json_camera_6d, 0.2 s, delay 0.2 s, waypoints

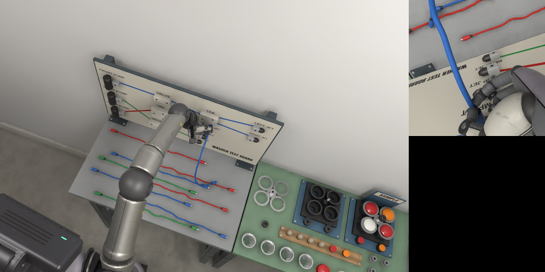R 23 -17 1304, 87 13 48, -50 20 84, 0, tips 15 30 90, 16 45 92, 5 38 52, -8 37 46. Base. Camera 1443, 11 -43 -89
{"arm": {"position": [0.023, -0.017, 1.304], "rotation": [-0.015, 0.971, -0.240, -0.495, 0.201, 0.845], "gripper": 0.000, "thumb": [0.015, 0.030, 0.090], "index": [0.016, 0.045, 0.092], "middle": [0.005, 0.038, 0.052], "ring": [-0.008, 0.037, 0.046]}, "base": [0.000, 0.000, 0.000]}

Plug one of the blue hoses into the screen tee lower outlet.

{"arm": {"position": [0.022, -0.014, 1.302], "rotation": [-0.014, 0.970, -0.241, -0.495, 0.203, 0.845], "gripper": 0.000, "thumb": [0.016, 0.045, 0.082], "index": [0.018, 0.032, 0.083], "middle": [0.005, 0.038, 0.052], "ring": [-0.008, 0.036, 0.047]}, "base": [0.000, 0.000, 0.000]}
